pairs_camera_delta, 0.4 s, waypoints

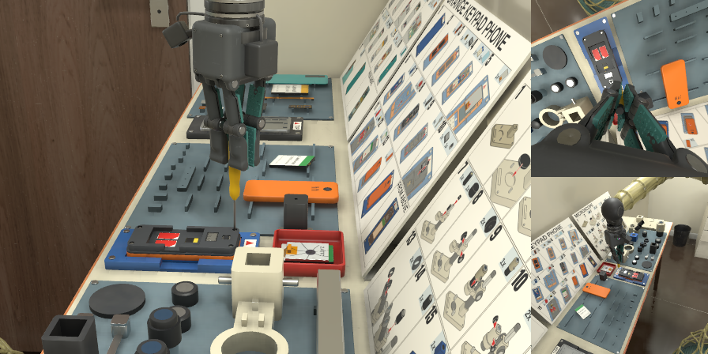R -35 -32 791, -2 92 39, 65 -29 71, 6. Base. Camera 404, 0 -92 -39

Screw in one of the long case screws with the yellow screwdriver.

position x=-1 y=+3 z=+1 rotation rx=-0.8 ry=+43.9 rz=+18.4 grip=-6 | base forward=+0 left=+0 turn_left=+0.0
